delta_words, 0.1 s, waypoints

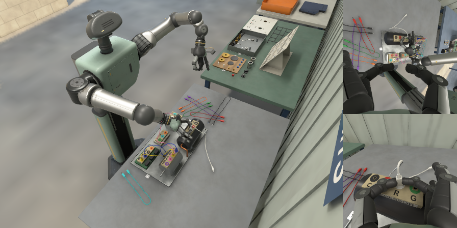R 90 1114 842, 92 31 -22, -23 0 -97, 6, tips 0 -14 128, 23 77 145, 0 10 130, -23 78 145. L 131 834 1075, -9 82 -56, -53 -52 -68, 22, tips 0 21 129, 23 -103 129, 0 -19 130, -23 -100 132. Base. Camera 1247, -3 75 66, 100 4 0

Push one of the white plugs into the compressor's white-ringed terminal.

R right 2 down 1 near 1 tipaway 0 close 6t500499500i500501499m500499500r500500500 L near 1 tipaway 0 open 1t500500500i500501500m500500500r500496496 B500501500
